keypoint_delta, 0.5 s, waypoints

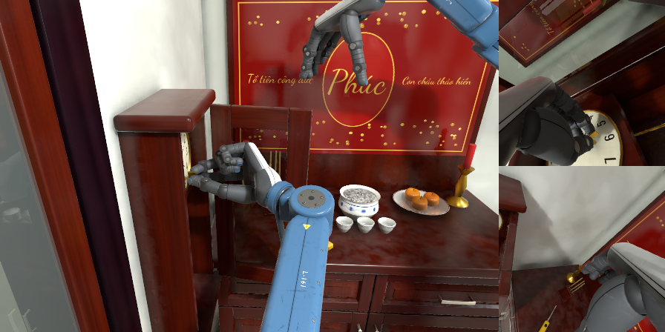R 203 109 817, 0 100 0, -67 0 75, 136, tips 21 -15 175, 30 148 177, 6 149 178, -18 150 173, -40 147 146. L -115 311 656, -99 1 14, -13 18 -97, 0, tips 22 -56 176, 35 -76 179, 9 -74 177, -14 -59 80, -31 -59 73. Camera 686, 0 40 92, 100 0 0

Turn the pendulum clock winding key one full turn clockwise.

R499500500 L497517487504455517506482522t503464484i494522490m499516491r500498499l501500500
